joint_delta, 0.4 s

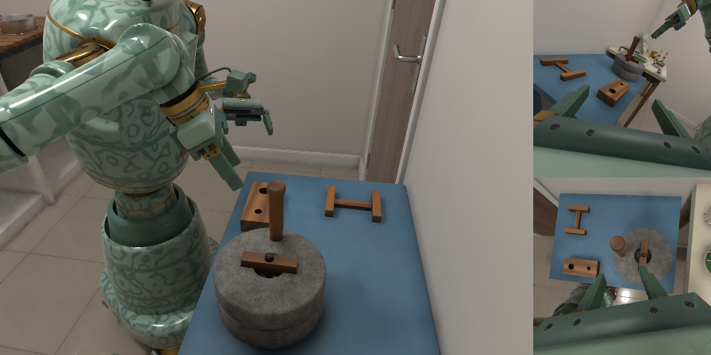R joints 121 94 -85 136 -116 99 -6, 414 -355 259, 42 14 -90, 33 -94 1, 58. L joints -2 37 -29 144 66 -37 167, 338 25 129, 41 -90 -15, -89 -43 17, 110. Torso joints 214. Camera 575 -841 599, -17 80 -57, 98 20 -2

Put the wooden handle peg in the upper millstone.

R507510516504508525485500 L500500500500499499501500
